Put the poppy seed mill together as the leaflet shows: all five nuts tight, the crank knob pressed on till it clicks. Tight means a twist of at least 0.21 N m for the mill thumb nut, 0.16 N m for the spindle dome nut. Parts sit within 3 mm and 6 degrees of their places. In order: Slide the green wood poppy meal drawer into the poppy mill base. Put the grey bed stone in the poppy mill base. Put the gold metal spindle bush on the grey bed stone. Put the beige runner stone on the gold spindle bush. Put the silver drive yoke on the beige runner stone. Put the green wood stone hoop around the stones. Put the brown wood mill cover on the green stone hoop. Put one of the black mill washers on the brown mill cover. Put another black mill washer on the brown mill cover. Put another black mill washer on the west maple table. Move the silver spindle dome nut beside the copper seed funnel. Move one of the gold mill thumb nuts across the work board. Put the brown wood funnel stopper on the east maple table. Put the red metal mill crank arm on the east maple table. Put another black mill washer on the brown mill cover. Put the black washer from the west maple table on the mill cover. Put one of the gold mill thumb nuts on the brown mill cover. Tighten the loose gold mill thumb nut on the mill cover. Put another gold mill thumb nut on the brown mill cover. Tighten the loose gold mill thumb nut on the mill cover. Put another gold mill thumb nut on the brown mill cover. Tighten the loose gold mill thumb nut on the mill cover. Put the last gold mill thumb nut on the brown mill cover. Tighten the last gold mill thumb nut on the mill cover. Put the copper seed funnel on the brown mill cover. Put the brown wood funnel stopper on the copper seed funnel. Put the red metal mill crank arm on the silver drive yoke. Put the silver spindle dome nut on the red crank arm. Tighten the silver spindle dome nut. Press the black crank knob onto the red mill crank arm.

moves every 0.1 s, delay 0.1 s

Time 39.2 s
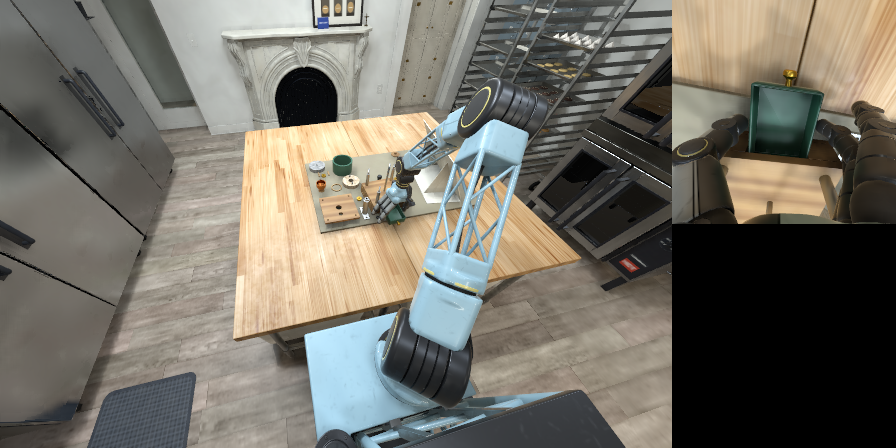C550 R572709443499600501407499463094t500438677i530599675m500555678r470600674e583554366

Ri500515490r500516489
R499498500i500511491r500514489
R499490497500499500500i500510492r500511492
R498481490500497500500t500501500i500507494r500507495
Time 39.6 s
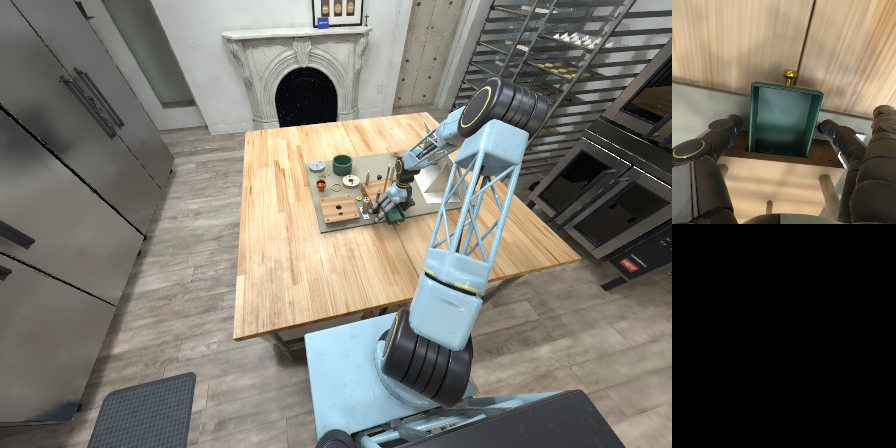C550 R572709443499600501407499463107t500432676i530618662m500562678r470620661e582554366

R496478473500493500500t500502500i500505496
R493482457500488500500t500503500
R491489448500485500500r500501499
R490497446500485500500
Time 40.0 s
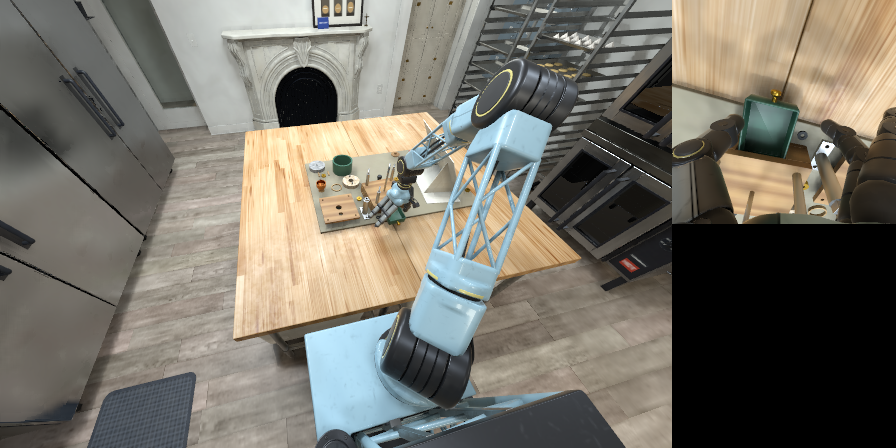C550 R570701430499600501413500451105t500434676i530625657m500562678r470623658e583545358

R492514453500487500500
R493530464500490500500
R496535481
R498529495499498500500
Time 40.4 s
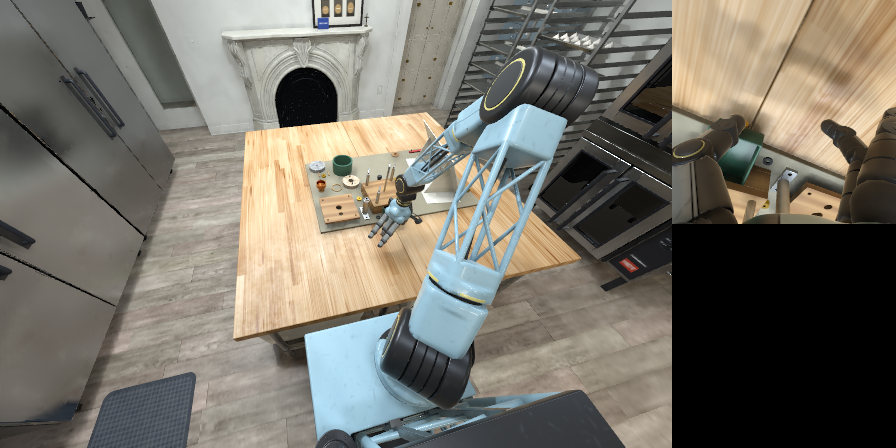C550 R567708412499600502423501437104t500435676i530625657m500562678r470623658e582539352

R498514506
R497502511
R496495514
R496494514
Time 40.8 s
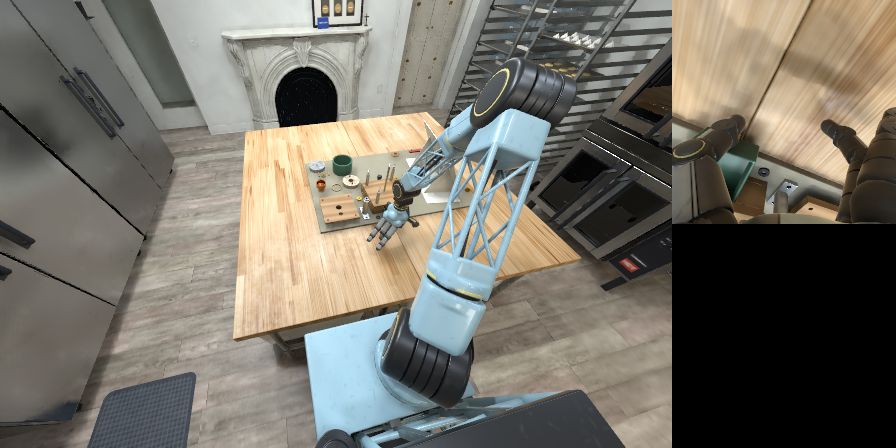C550 R566713414499600501423500436104t500435676i530625657m500562678r470623658e582544357

R496494514
R496495513
R497497508
hold
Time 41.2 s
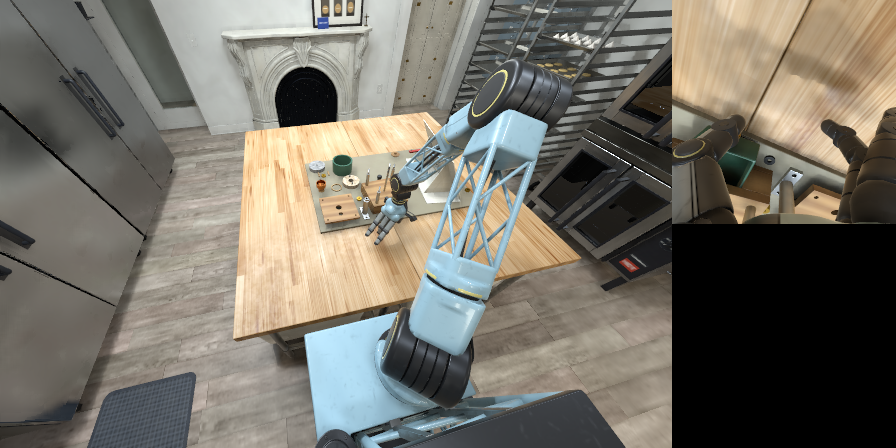C550 R564711420499600501423500436104t500435676i530625657m500562678r470623658e581545358

hold
hold
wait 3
R498499509
R495499518
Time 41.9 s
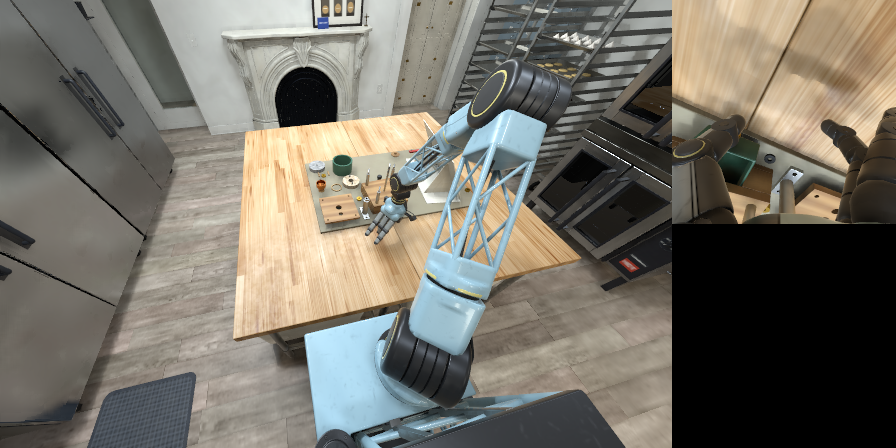C550 R564711420499600501423500436104t500435676i530625657m500562678r470623658e581545359

R493499523
R493500523
R495499519
R496499515
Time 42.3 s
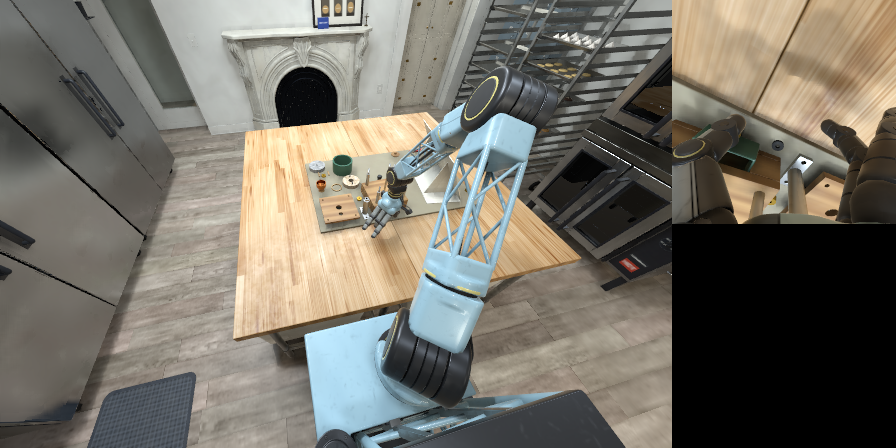C550 R561711430499600501423500436104t500435676i530625657m500562678r470623658e581549362

R496499511
R497500508
R499500505
R500500502
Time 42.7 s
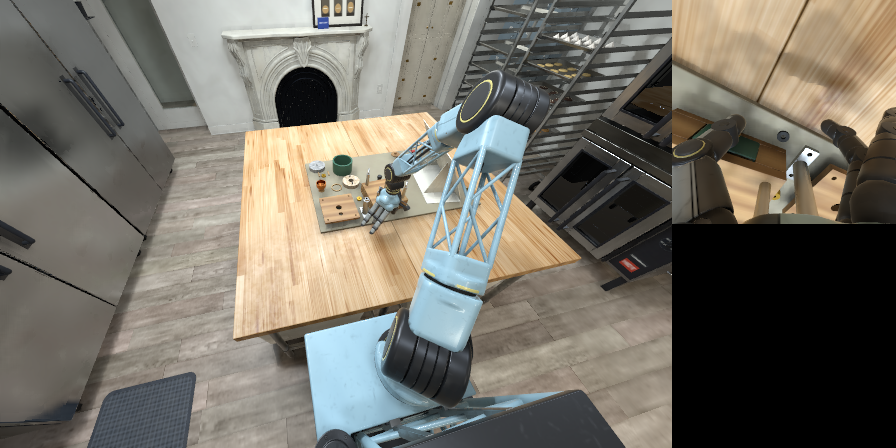C550 R560710434499600501423500436104t500435676i530625657m500562678r470623658e580551364

hold
hold
R499500501
R499500502
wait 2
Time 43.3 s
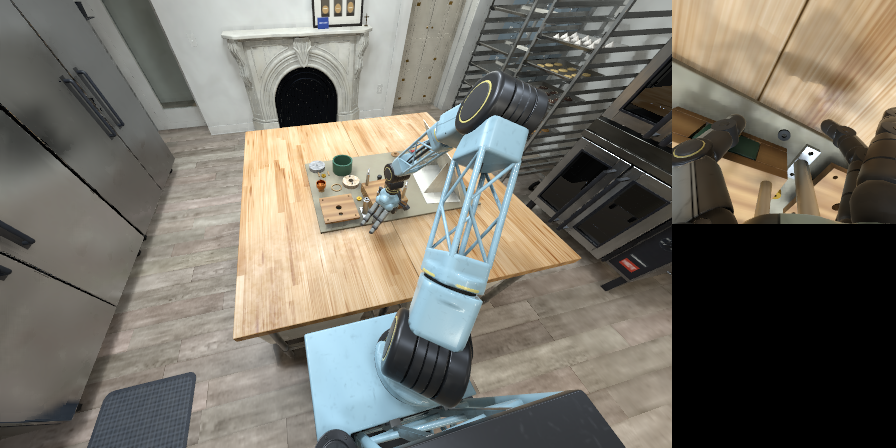C550 R560710435499600501423500436104t500435676i530625657m500562678r470623658e580551365

R500500501
hold
Rt500500499
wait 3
R500492497t500496500m500504500
R501481494t500492500m500506500
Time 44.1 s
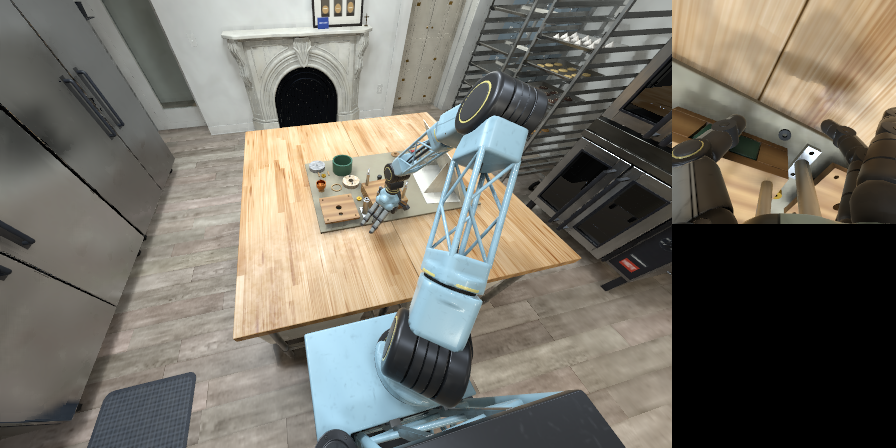C550 R560710435499600501423500436103t500436675i530625657m500562678r470623658e580552365

R502465494
R501453497t500496501
R500445500
R500443500499500501500m500501500
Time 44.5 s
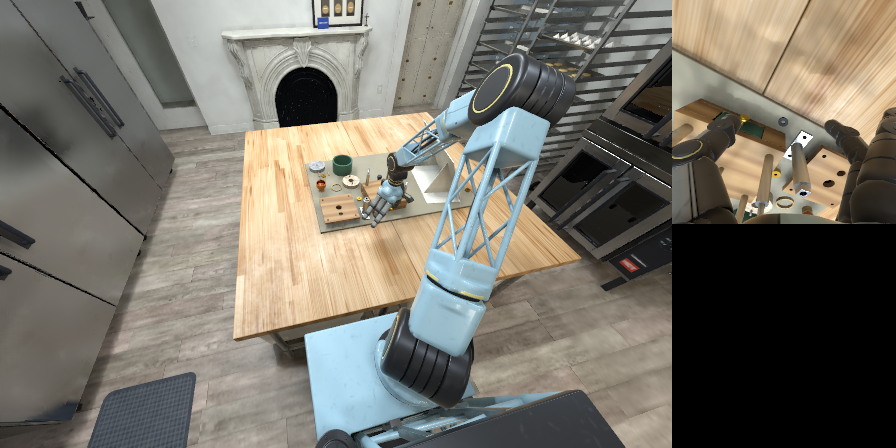C550 R560694433499600502423501436116t500429676i530625657m500568678r470623658e580543357

R497443503500501501500
R494446508501502502500
R485452518502503503500
R478461527503505504500
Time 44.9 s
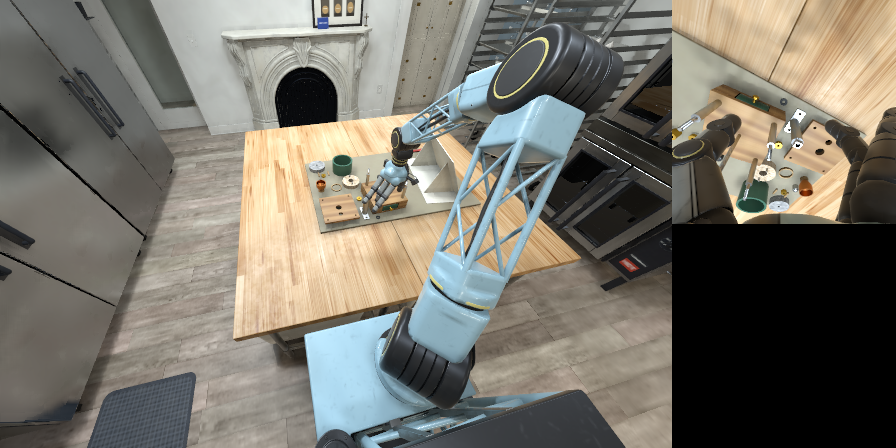C550 R559671436498600504422500437116t500429676i530625657m500568678r470623658e579532345

R471474536504507504500
R466488540505508504500
R464499543506508505500
R464505543507508505500
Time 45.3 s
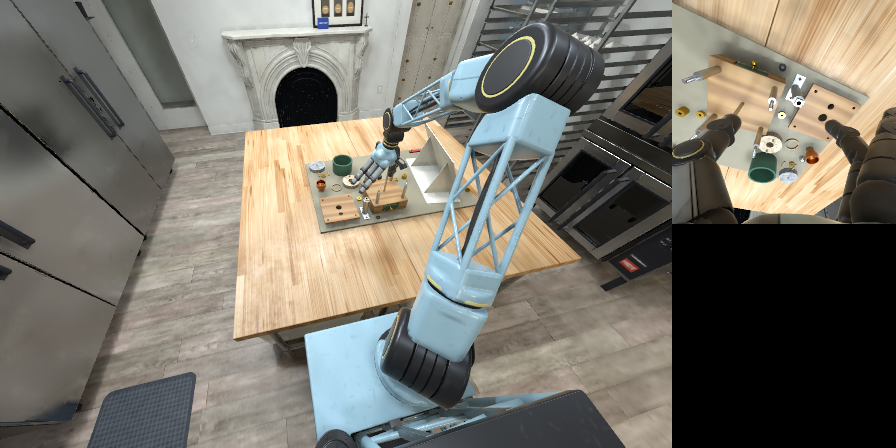C550 R546662451493599510416499446116t500429676i530625657m500568678r470623658e575532347

R465508542508508504500
R464509542508508504500
R464509542508508504500
R464510542509508504500
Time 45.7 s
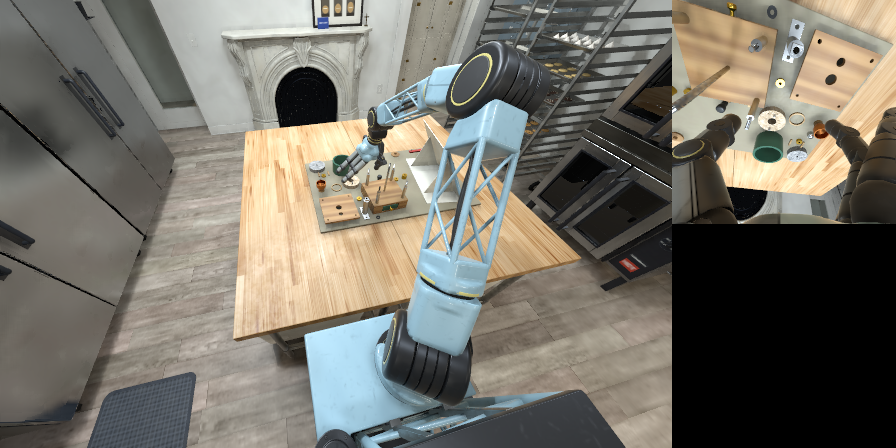C550 R531665469488597521410499456116t500429676i530625657m500568678r470623658e568539358

R464510542509508504500
R464509542509508503500
R465509542509508503500
R464509542509508503500
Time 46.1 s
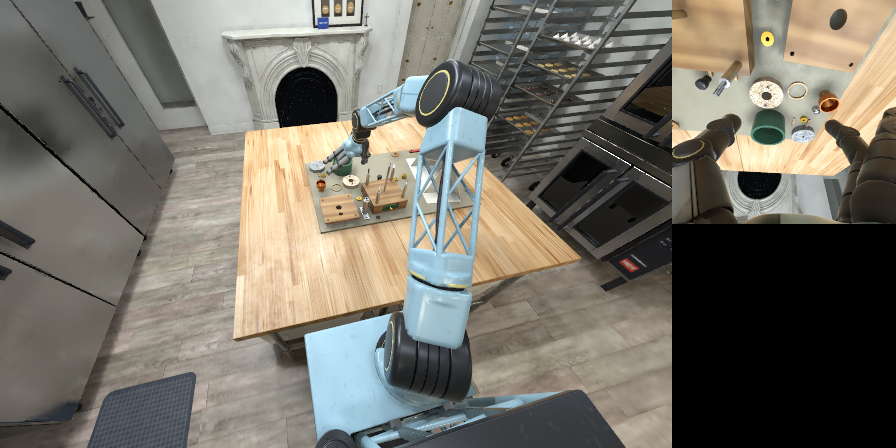C550 R515668487487594533406498467116t500429676i530625657m500568678r470623658e558548367

R464509542509508502500
R464509542509508502500
R463510542510508502500
R464510542510508501500
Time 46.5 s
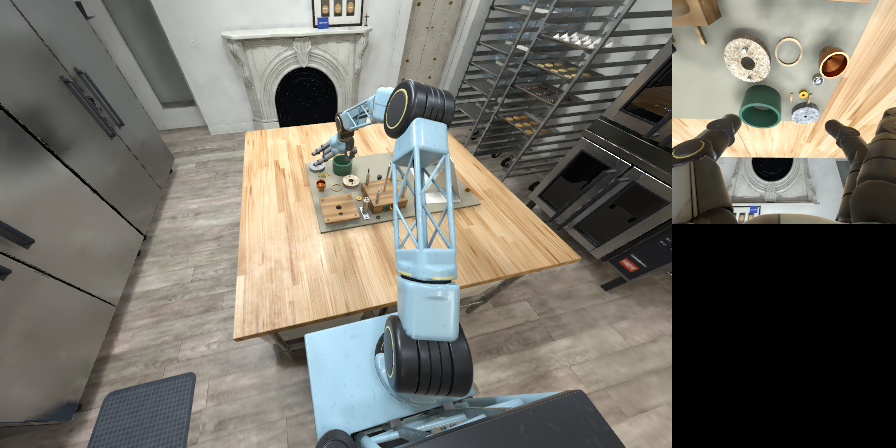C550 R500672506488589544402497478116t500429676i530625657m500568678r470623658e544558376

R463509542510508501500
R463510542509508501500
R464513541509508501500
R465517540510508500500
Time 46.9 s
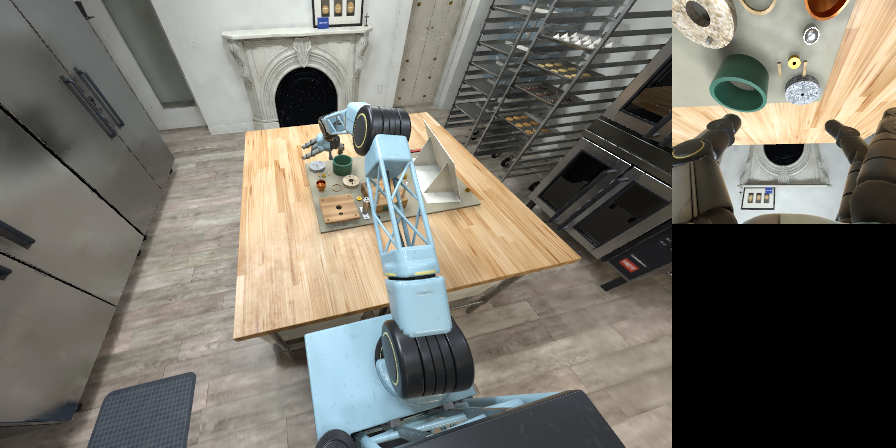C550 R485676524492583555401497489116t500429676i530625657m500568678r470623658e527572384

R469523535509507500500
R473528530508506500500
R480535524507505500500
R484543518506503500500
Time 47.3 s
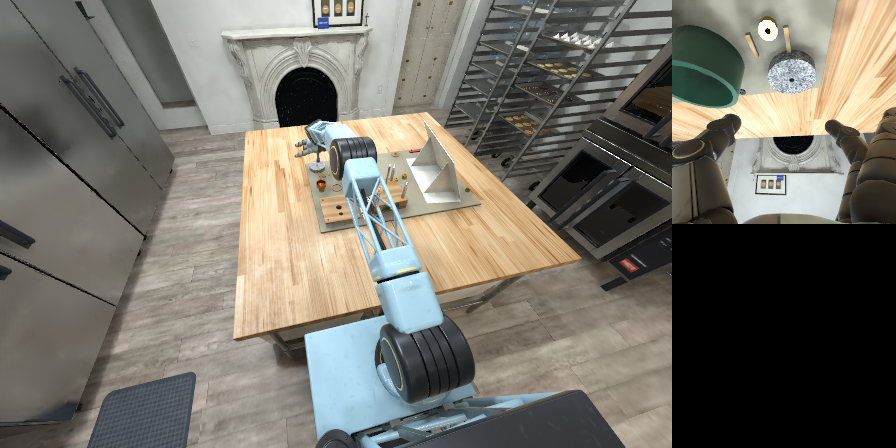C550 R473685538497577564400497499116t500429676i530625657m500568678r470623658e511595389

R490542512504502500500
R495534506
R499519502
R500507500
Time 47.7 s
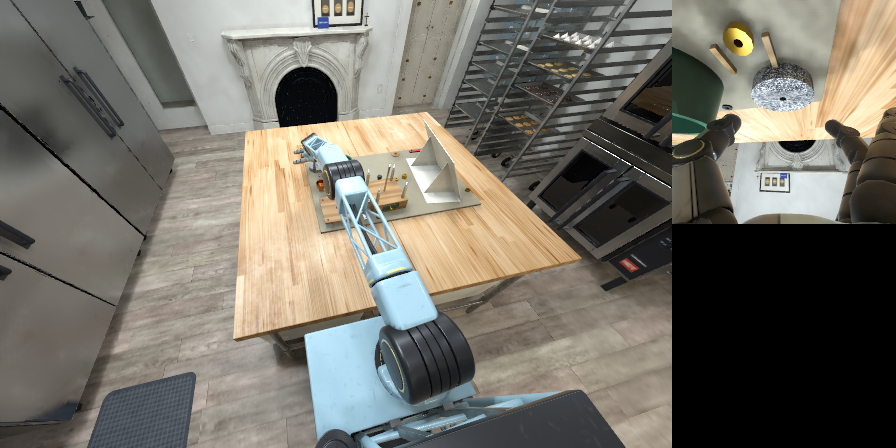C550 R469701542499575566400497502116t500429676i530625657m500568678r470623658e505616391

R501502500
R501501500
hold
hold
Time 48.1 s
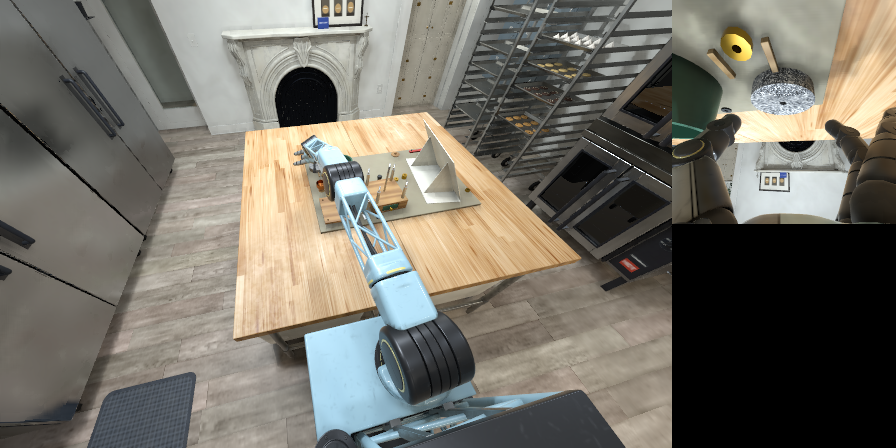C550 R469702542499574567400497501116t500429676i530625657m500568678r470623658e505617391

hold
hold
R501508503501500499500
R501517505
R501524505501500499500
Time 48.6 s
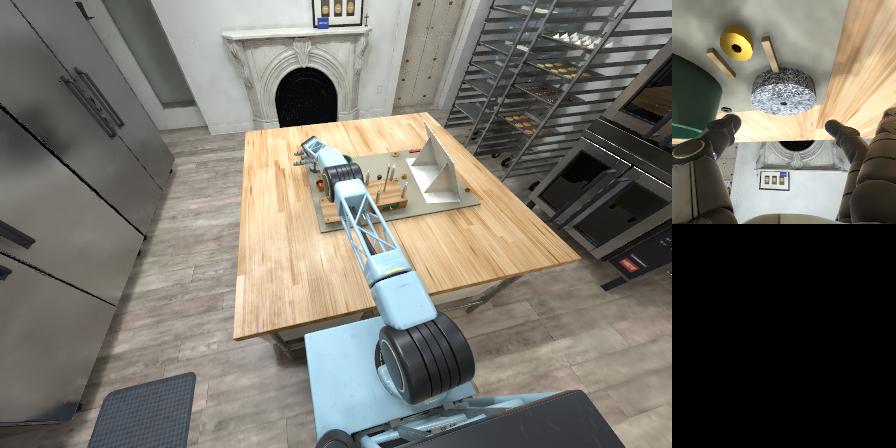C550 R469704543499574567400498501116t500429676i530625657m500568678r470623658e505619392

R501522503
R501517501
R500511500501500500500
R500506500
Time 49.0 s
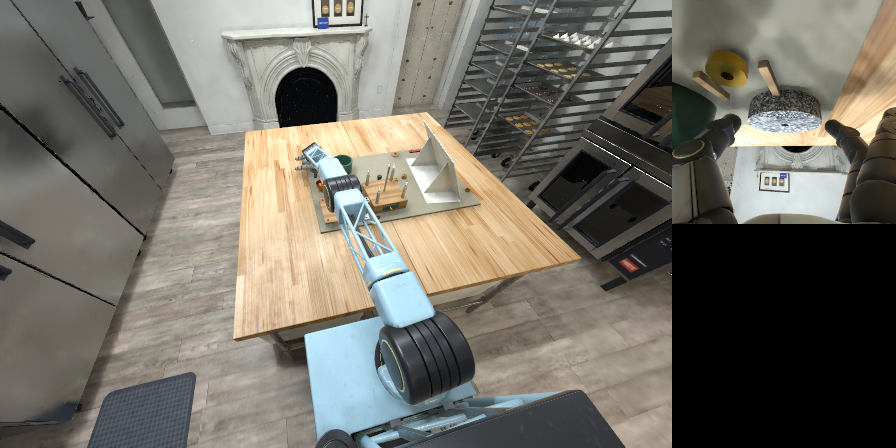C550 R470712544500573568400498502116t500429676i530625657m500568678r470623658e505631392

hold
R500500500
hold
Rt500502500m500499500r500501499
Rt500506500m500495500
Rt500509500m500492500
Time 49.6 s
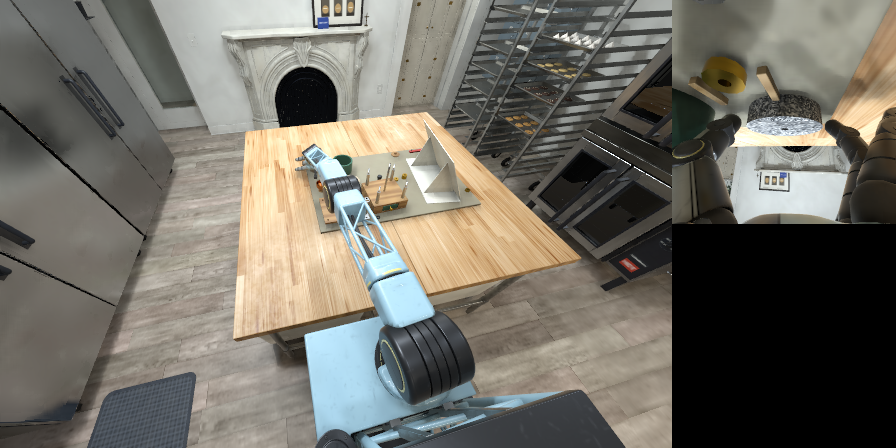C550 R469713544500573568400498501116t500429676i530625657m500568678r470623658e504631391

Rt500511500m500489500r500502498
Rm500489500
Rt500506500m500495500
Rt500494500m500499500
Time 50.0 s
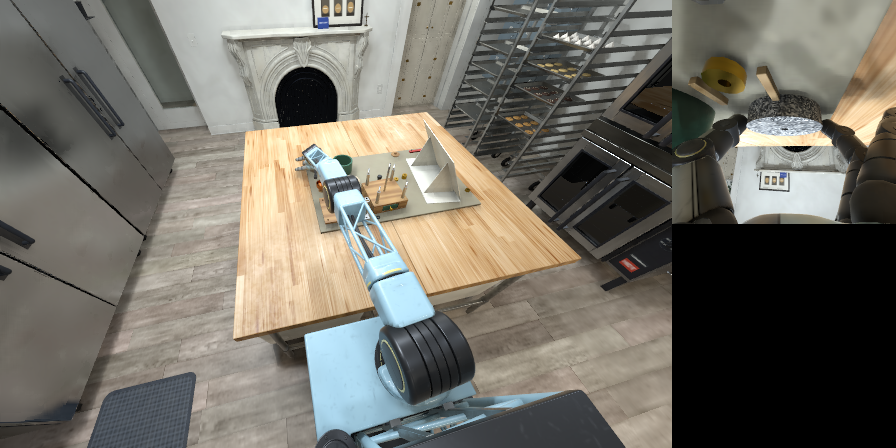C550 R469713544500573568400498501097t500439676i530625657m500559678r470622659e504631391

Rt500506500i500498502m500481499r500500499
Rt500519499i500494505m500463495r500497502
Rt500529498i500491508m500451490r500494505
Rt500529498i500492507r500494505
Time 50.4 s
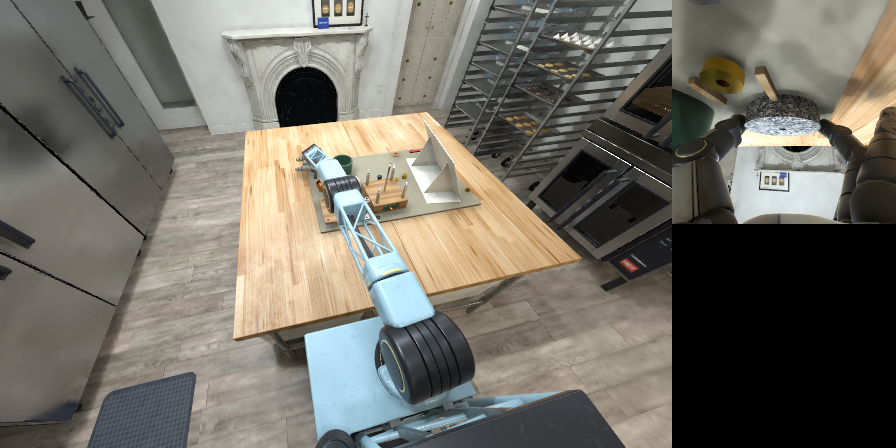C550 R469713544500573568400498501094t500438676i530621660m500555678r470617664e504632391

Rt500533496i500492506m500451488r500495503
Rt500531497i500492506m500454490r500496503
Rt500528497m500457491r500496502
Rt500526498i500498501m500459492r500494504
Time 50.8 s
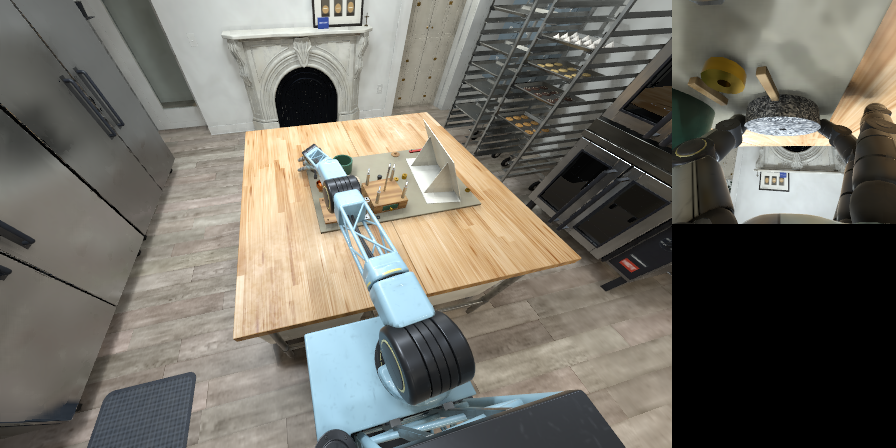C550 R469713544500573568400498501093t500439676i530609670m500555678r470611668e504631391

R501498500t500524498m500461493r500496502
R501493500m500462493r500495503
R500485500t500523498i500497502m500463493
R500473498i500495503m500464494r500496502
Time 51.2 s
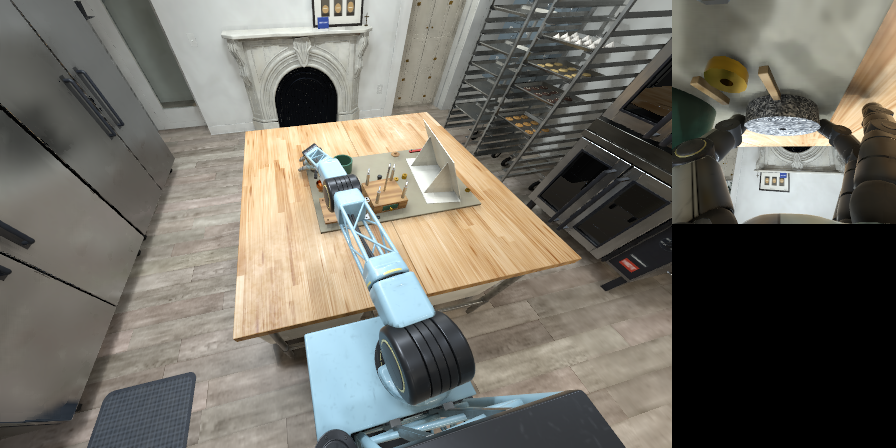C550 R470712544500573568400498501093t500438676i530608670m500555678r470604672e505630391

R500465495i500496502
R502465488t500523499m500465494r500497501
R504471482t500522499i500498501r500497501
R506475478i500496502r500496502
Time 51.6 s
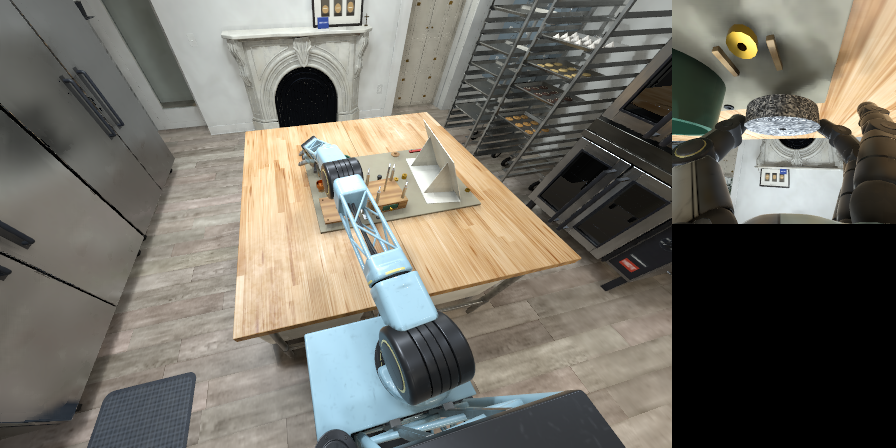C550 R470700541500573569400498501093t500438676i530603673m500555678r470600674e504614390

R507478474m500466495r500496502
R509483468
R510487462i500498501r500498501
R511491456499499499500
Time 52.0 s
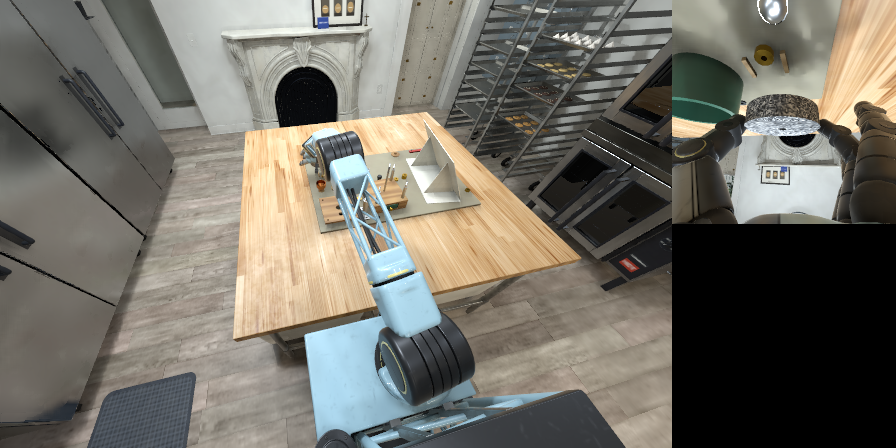C550 R474692529499573569400498501093t500438676i530599675m500555678r470596676e502590385

R513495452t500527498i500498501m500459492r500499500
R515498448t500533496m500451488
R515499446t500534496m500450487
R515499445i500499500
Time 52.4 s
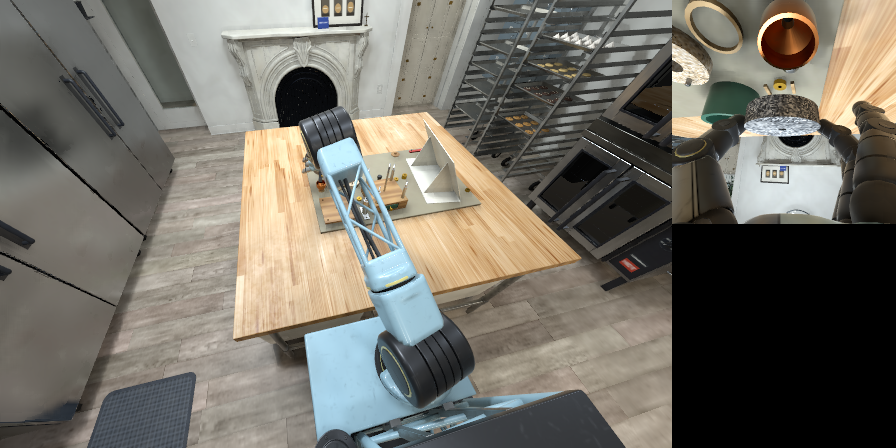C550 R480691508499573569400498500093t500439676i530598675m500555678r470594676e495571373

R515499446500500499500
R515499446
R514500446499500499500i500498501
R515501447499500499500
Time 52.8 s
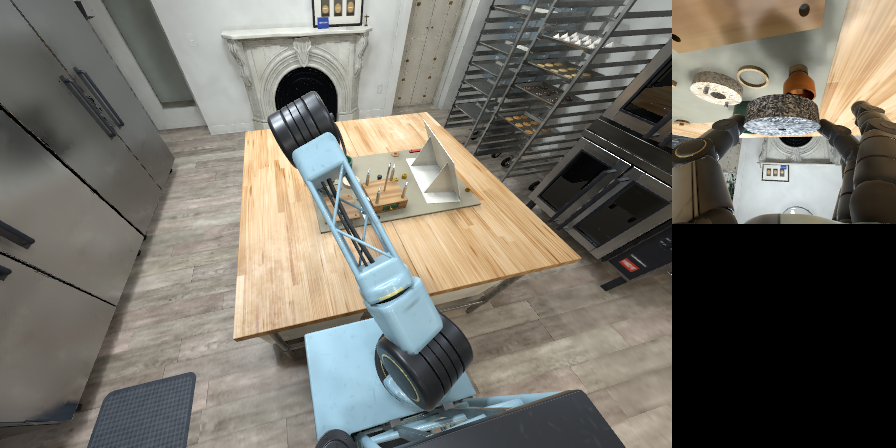C550 R486690485498573569400498500093t500439676i530596676m500555678r470595676e484559359

R515502449
R513505451499499499500
R512507455
R512513462
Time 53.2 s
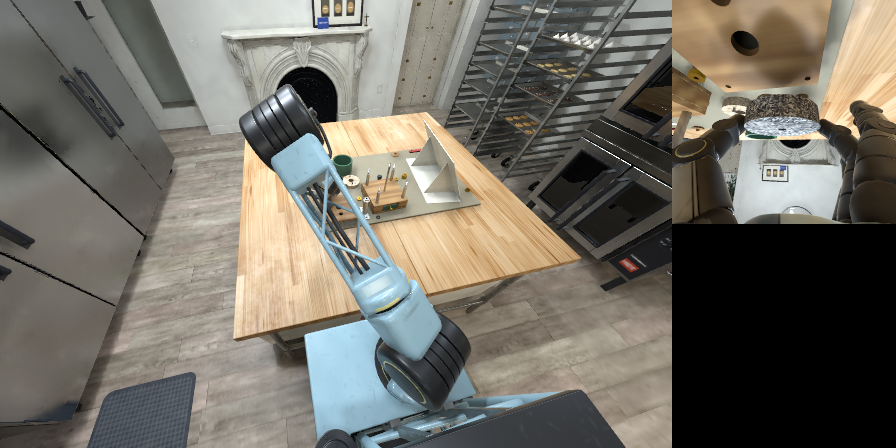C550 R492692463497573568400498498093t500439676i530595677m500555678r470595676e476552348

R509517468
R505521478
R503521488
R502514496
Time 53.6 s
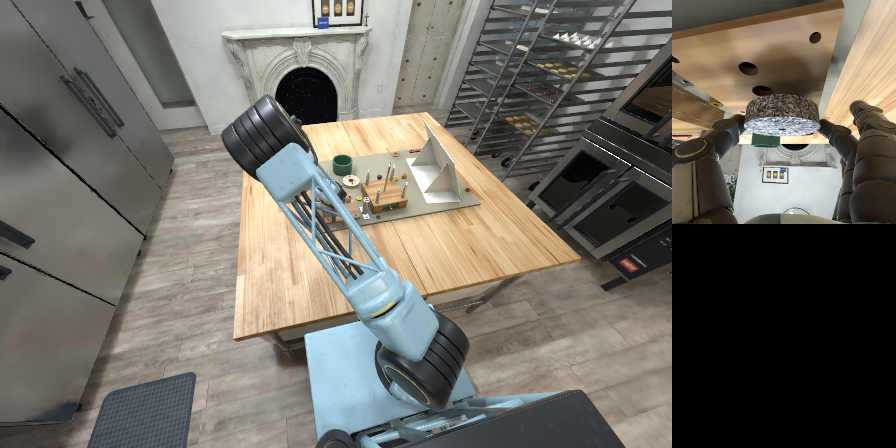C550 R495699452498573568400498498093t500439676i530595677m500555678r470595676e469555343

R501505499
hold
hold
hold
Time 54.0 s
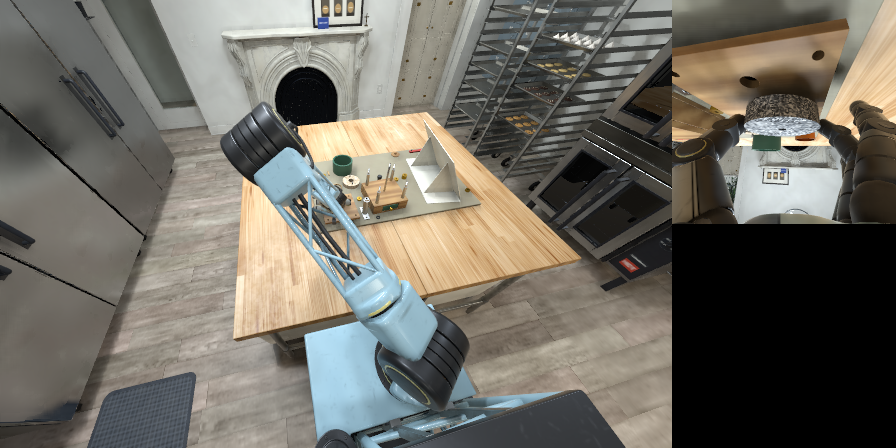C550 R496702451498573568400498499093t500439676i530595677m500555678r470595676e467558344

hold
hold
R500504499500500501500
R501510499500500502500
R501511500
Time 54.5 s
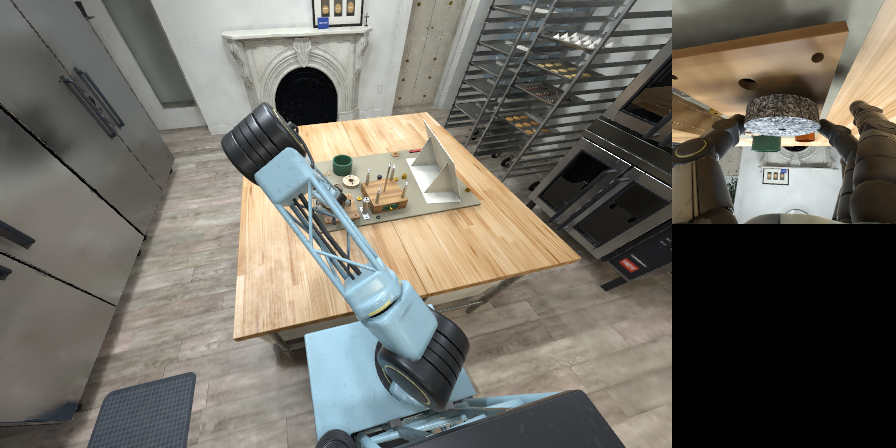C550 R496704451497573568400498499093t500439676i530595677m500555678r470595676e467558345

R501507500
R500502499
hold
hold
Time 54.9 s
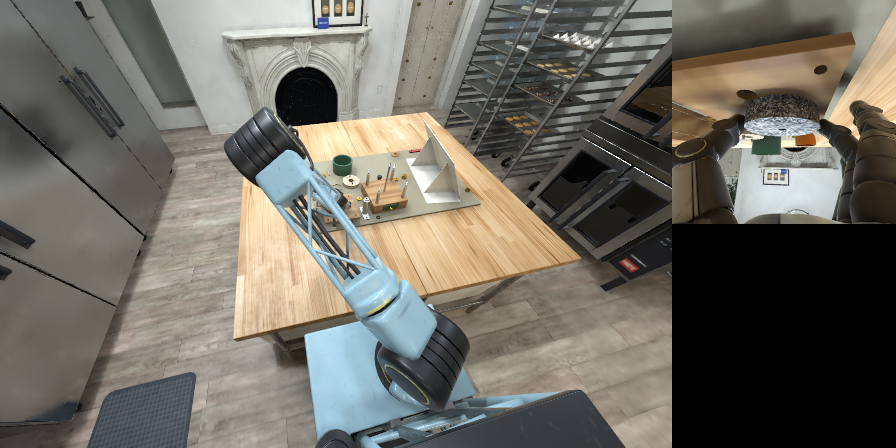C550 R496706451497573568400497499093t500439676i530595677m500555678r470595676e466561347

R500501499t500517500m500474497
Rt500499500m500499500
Rm500501500
hold
R500501500t500500501
Rt500499500m500501500
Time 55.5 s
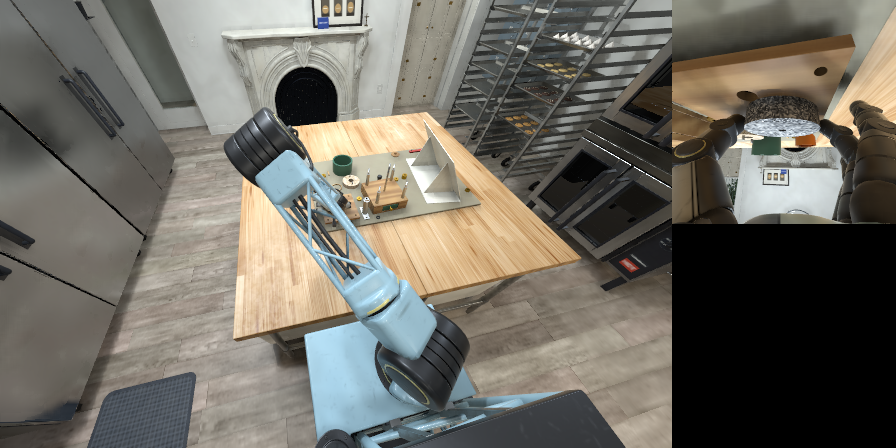C550 R496706451497573568400497498098t500436676i530595677m500557678r470595676e466561347

R500500500499500500500t500498500m500502500
R500500500497500500500t500498500
R501499501494500500500
R501499501493500499500
R501499502493500499500
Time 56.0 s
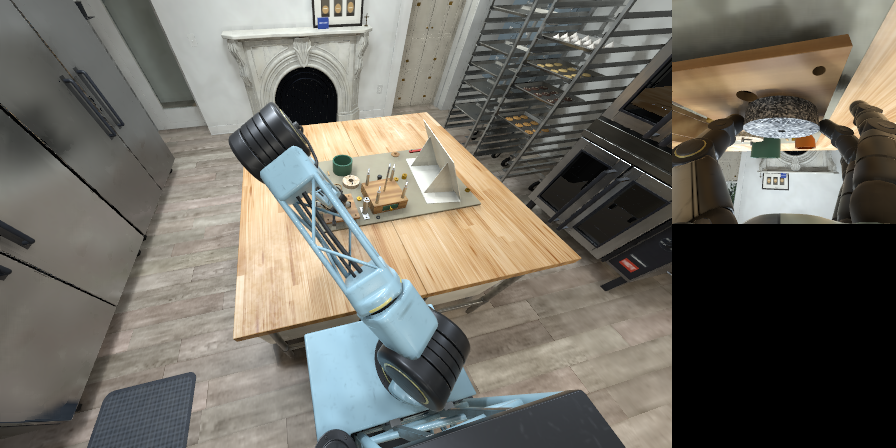C550 R496707451497576565400497498101t500434676i530595677m500559678r470595676e470559348

R500498501493500500500t500499500i500506497m500501500r500505497
R501498501492501500500t500498500i500510495m500502500r500510495
R502498502492501499500t500496500i500517490m500506500r500519490
R501499501492500499500t500496500i500516490m500507500r500519488
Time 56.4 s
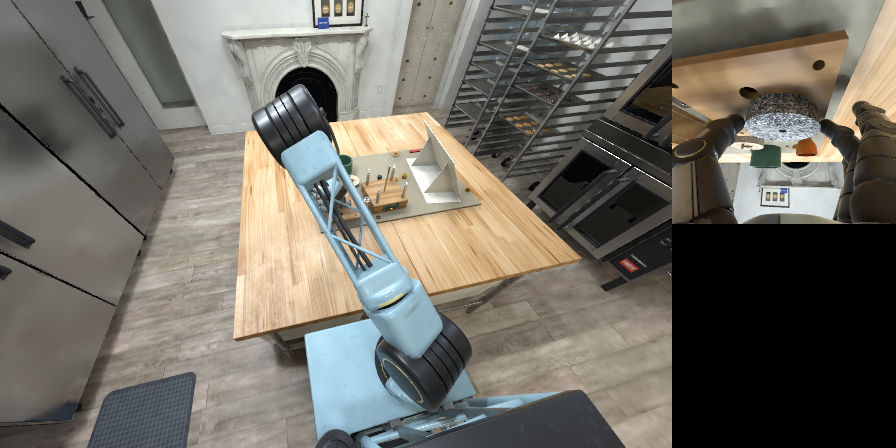C550 R496706451498582557400498499103t500433676i530600674m500559678r470599674e481553352

R500498501493500500500i500516489m500505500r500515489
R501498501493500500500i500513490r500505496
R501498501493500500500t500500499i500509493r500506495
R501499501495500500500t500502499
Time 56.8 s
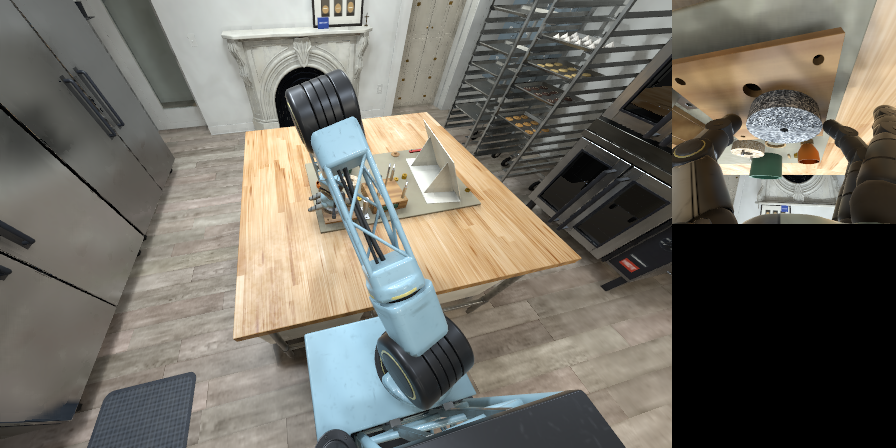C550 R496706452500588548400500500113t500429677i530619662m500565678r470615665e496548357

Rt500503499i500502498r500505496
Rt500502500r500505496
Ri500501499r500505496
Rr500505495
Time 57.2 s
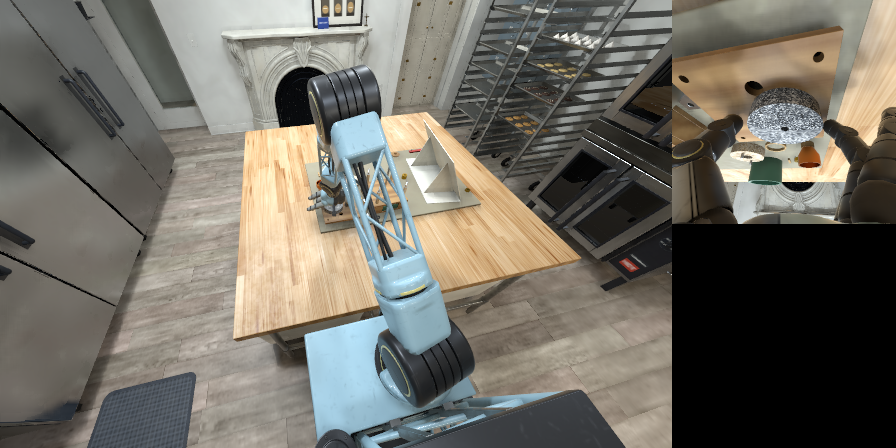C550 R496706452500590544400500500111t500431676i530623658m500566678r470620662e503547360

hold
Rr500504496
Rr500503497
Rr500503497
hold
Rr500503497
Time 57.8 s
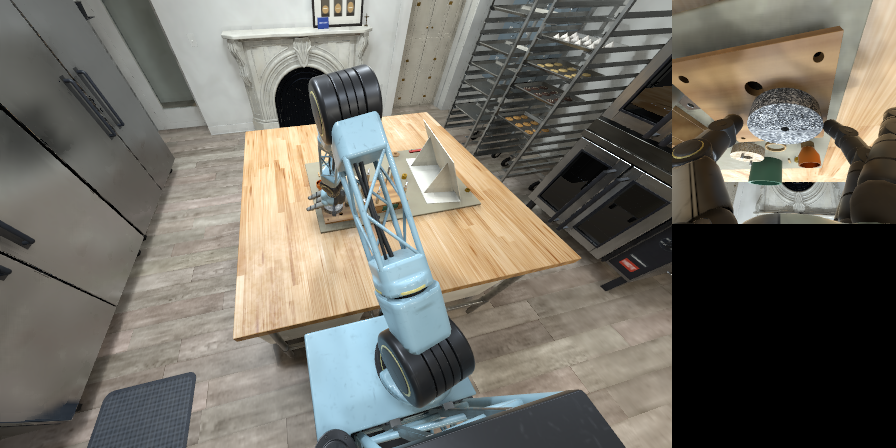C550 R496706452500590544400500500111t500431676i530625657m500566678r470620662e503547360

Rr500503497
Rt500504500m500497500r500506495
Rt500507500m500493500
Rt500510500m500490500
Rt500510500m500495500
Rt500498500m500496500
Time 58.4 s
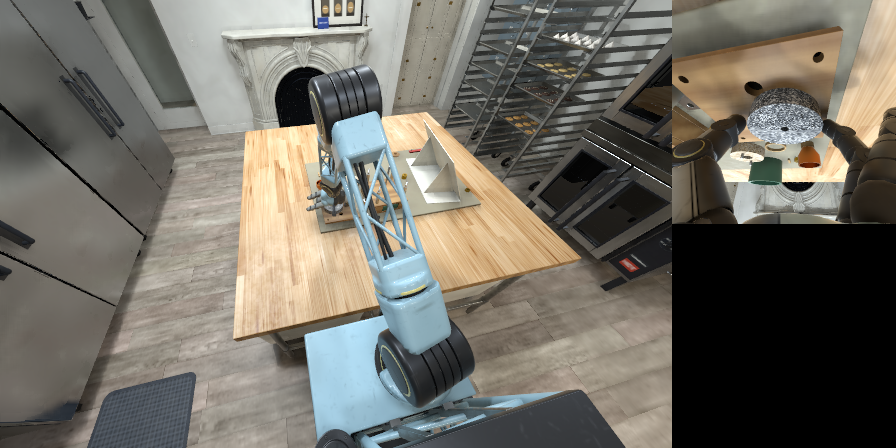C550 R496706452500590544400500500100t500437676i530625657m500560678r470624658e503547360

Rt500506500i500496504m500480499r500498502
Rt500519499i500493506m500462495r500494505
Rt500529498i500493506m500452491r500491508
Rt500530498i500492506m500455491r500492507
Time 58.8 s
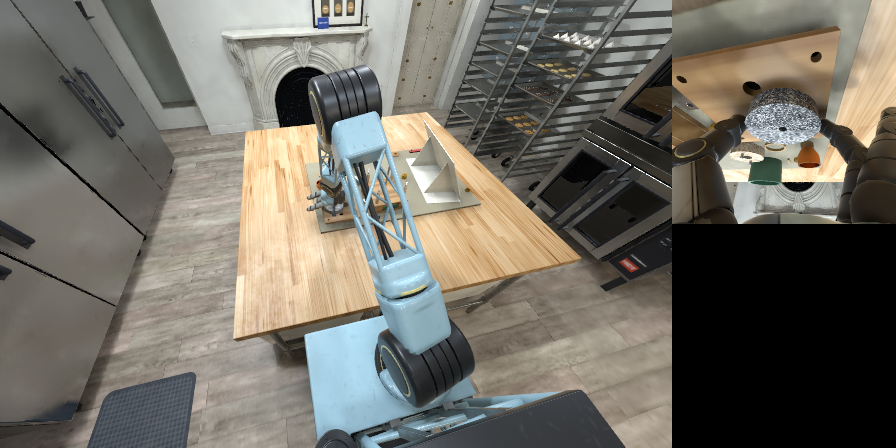C550 R496706452500590544400500500094t500439676i530622660m500556678r470622659e503547360

Rt500534496i500492506m500452489r500492506
Rt500531496i500492506m500455490r500493505
Rt500529497i500492505m500457491r500495503
Rt500527497i500492505m500459492r500499501
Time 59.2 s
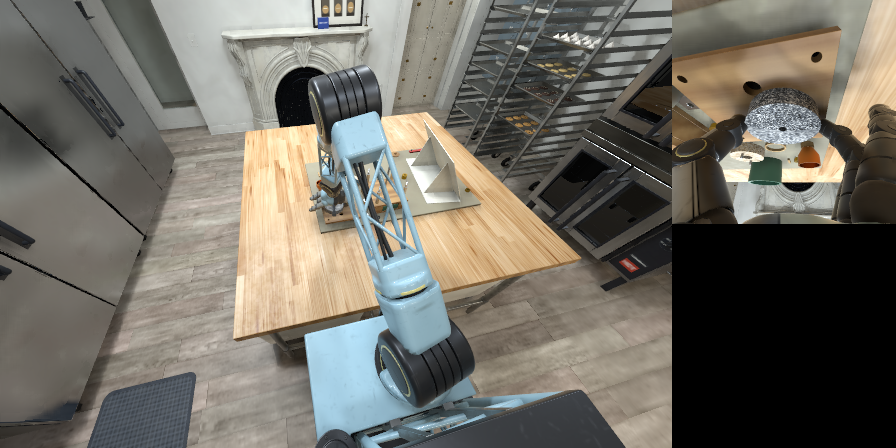C550 R496706452500590544400500500093t500440676i530612667m500556678r470609669e503547360

R500496500t500525498i500493504m500462493
R500490500t500524498i500493504m500463494
R500480500i500494503m500464494
R500469500t500523498i500495502
